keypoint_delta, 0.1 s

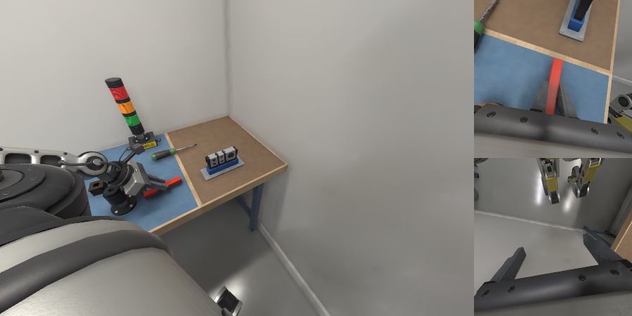R 239 141 -12, 0 100 0, -82 0 57, 110. L -260 436 347, 48 80 37, 60 1 -80, 19. Base. Head 35 42. Camera 467, 0 67 74, 100 0 0

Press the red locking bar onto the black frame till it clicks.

R500500500 L500500500494500507505500493 B500500500
